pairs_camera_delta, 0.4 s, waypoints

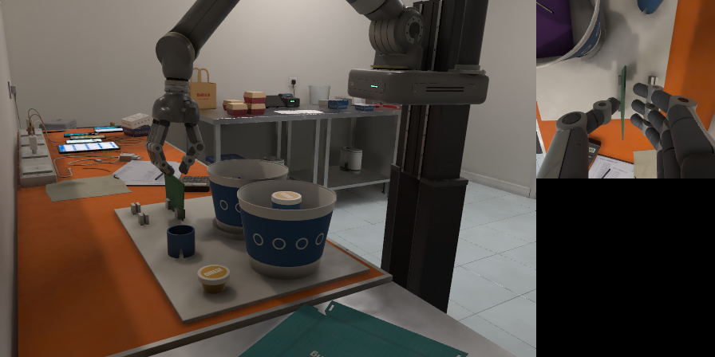R -230 -33 1061, -6 99 15, -87 2 -49, 20, tips 0 -23 176, 30 21 178, 0 20 178, -30 21 178. Base. Camera 398, 3 -96 -27

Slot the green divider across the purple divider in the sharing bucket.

position x=+0 y=+26 z=+7 rotation rx=-0.1 ry=+0.0 rz=+0.1 grip=-8 thumb thumb_x=+0 thumb_y=+4 thumb_z=-1 index index_x=+0 index_y=-3 index_z=-1 middle middle_x=+0 middle_y=-3 middle_z=-1 ring ring_x=+0 ring_y=-3 ring_z=-1 | base forward=+0 left=+0 turn_left=+0.0
